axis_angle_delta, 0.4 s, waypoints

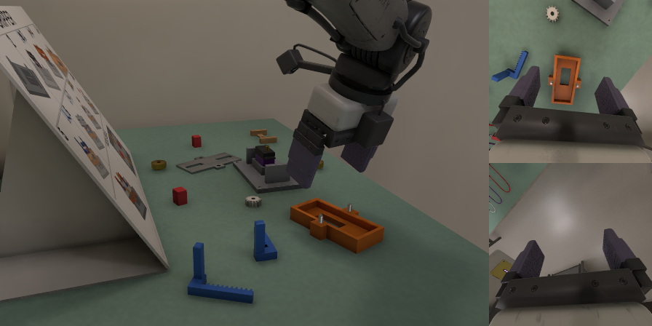R 445 68 321, -4 14 -99, 88 -46 -10, 94. L 480 381 81, 32 10 -94, 29 -96 -1, 88. Base. Camera 27 654 264, 89 -31 -33, -33 -94 1

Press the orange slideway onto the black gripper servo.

right position: 0.0 0.0 0.0; rotation: -0.91 -0.21 -0.37 0.1
left position: -2.1 -0.1 -2.6; rotation: -0.21 0.24 0.95 1.6
